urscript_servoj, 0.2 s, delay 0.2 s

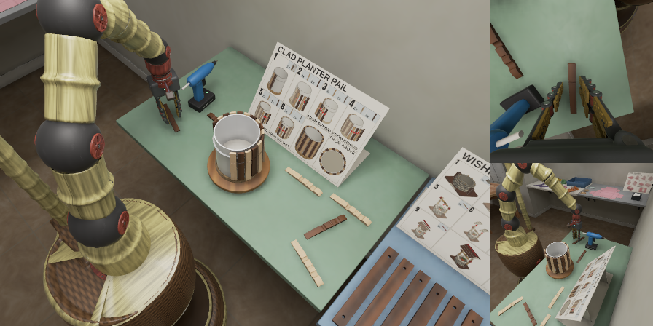R joints -35 15 21 106 0 38 -35, 448 298 53, 0 0 -100, -94 34 0, 37. Torso joints 128. Base. Camera 23 -472 1001, 40 38 -83, 69 -72 0
servoj([-0.6183, 0.2589, 0.3616, 1.8574, -0.0011, 0.6609, -0.6063])
rq_move(184)
set_torso([0.128])
set_base([0.000, 0.000, 0.0000])

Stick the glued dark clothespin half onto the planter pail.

servoj([-0.6187, 0.2740, 0.3727, 1.8533, -0.0016, 0.6408, -0.6055])
rq_move(194)
set_base([0.000, 0.000, 0.0001])
